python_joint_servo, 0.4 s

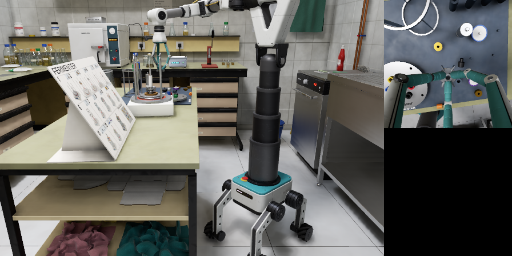R joints 94 110 -103 105 -95 82 -15, 273 -579 978, -1 -2 -100, -98 -19 1, 10, tips 0 -11 198, 10 6 199, -10 6 199. Torso joints 454. Base. Camera 1223 869 1157, -60 -74 -30, -77 64 0
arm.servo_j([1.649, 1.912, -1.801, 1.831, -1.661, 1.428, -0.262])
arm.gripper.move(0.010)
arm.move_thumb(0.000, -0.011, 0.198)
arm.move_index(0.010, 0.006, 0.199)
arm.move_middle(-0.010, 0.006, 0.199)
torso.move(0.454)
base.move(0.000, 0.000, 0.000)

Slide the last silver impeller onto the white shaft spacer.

arm.servo_j([1.704, 1.653, -1.736, 1.899, -1.611, 1.555, -0.026])
arm.gripper.move(0.000)
arm.move_thumb(0.000, 0.000, 0.194)
arm.move_index(-0.011, -0.004, 0.190)
arm.move_middle(0.010, -0.003, 0.191)
torso.move(0.456)
